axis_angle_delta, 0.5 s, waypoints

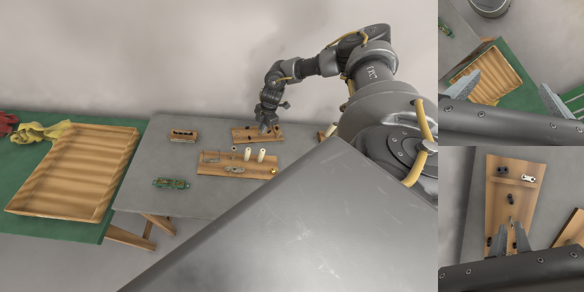R 448 -528 51, 0 0 -100, -99 15 0, 16. L 506 381 444, 0 0 -100, 0 100 0, 110. Head -35 55. Camera 110 -41 701, 47 -33 -82, -57 -82 0

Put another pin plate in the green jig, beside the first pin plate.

right position: 0.0 0.0 -2.0; rotation: 0.16 0.21 0.97 0.3
left position: 0.0 0.0 0.0; rotation: -0.13 -0.24 0.96 0.1
